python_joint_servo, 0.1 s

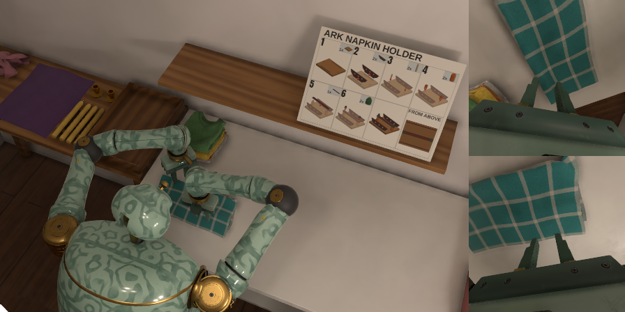R joints 139 21 -109 119 131 -84 115, 456 -55 56, 5 -1 -100, 0 -100 1, 33. L joints 113 23 -82 93 137 -122 -16, 562 74 69, -3 -2 -100, -79 62 2, 33. Torso joints 123. Base. Camera -445 -531 1648, 58 23 -78, 38 -93 1
right.servo_j([2.422, 0.372, -1.910, 2.073, 2.290, -1.474, 2.006])
right.gripper.move(0.033)
left.servo_j([1.976, 0.397, -1.438, 1.619, 2.385, -2.122, -0.275])
left.gripper.move(0.033)
torso.move(0.123)
base.move(0.000, 0.000, 0.000)

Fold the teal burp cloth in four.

right.servo_j([2.418, 0.342, -1.905, 2.054, 2.292, -1.469, 2.014])
left.servo_j([1.949, 0.364, -1.407, 1.593, 2.374, -2.152, -0.401])
